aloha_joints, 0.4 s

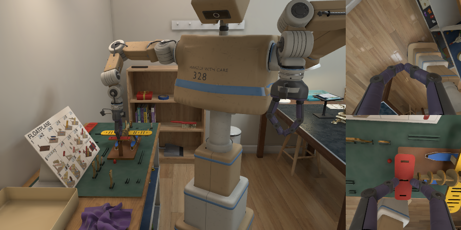R joints 60 94 -97 123 -57 -17 -96, 168 -487 142, 0 -1 -100, -87 -50 1, 21, tips 0 -17 146, 0 21 147. L joints 131 45 -115 114 -83 27 -116, 347 320 393, 0 0 -100, 0 -100 0, 0, tips 0 9 145, 0 -5 146. Torso joints 610. Base. Camera 1092 416 667, -81 -50 -31, -52 85 -1
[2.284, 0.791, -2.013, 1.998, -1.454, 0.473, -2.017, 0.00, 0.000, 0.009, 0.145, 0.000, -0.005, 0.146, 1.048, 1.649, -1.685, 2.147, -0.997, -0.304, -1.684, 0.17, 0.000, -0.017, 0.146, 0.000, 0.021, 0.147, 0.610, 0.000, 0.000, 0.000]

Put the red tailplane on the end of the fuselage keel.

[2.284, 0.791, -2.013, 1.997, -1.454, 0.473, -2.017, 0.00, 0.000, 0.006, 0.144, 0.000, -0.001, 0.144, 1.036, 1.646, -1.696, 2.136, -0.974, -0.308, -1.707, 0.05, 0.000, 0.014, 0.128, 0.000, -0.023, 0.120, 0.610, 0.000, 0.000, 0.000]
